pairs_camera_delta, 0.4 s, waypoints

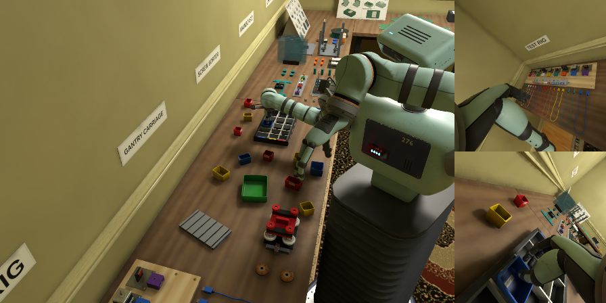R 208 -157 1789, 6 82 58, 21 -57 79, 15, tips 13 26 105, 20 53 105, 6 54 105. L 184 26 746, 5 81 59, 75 -42 51, 81, tips 13 10 103, 18 -89 104, 3 -90 105. Base. Camera 985, -4 -80 -59

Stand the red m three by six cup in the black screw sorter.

R: position x=-14 y=-26 z=-24 rotation rx=+0.0 ry=+0.8 rz=+0.6 grip=+1 thumb thumb_x=+0 thumb_y=-1 thumb_z=+0 index index_x=+0 index_y=+1 index_z=+0 middle middle_x=+0 middle_y=+1 middle_z=+0 | L: position x=+0 y=+0 z=+0 rotation rx=+0.1 ry=+0.0 rz=+0.0 | base forward=+0 left=+0 turn_left=+0.0
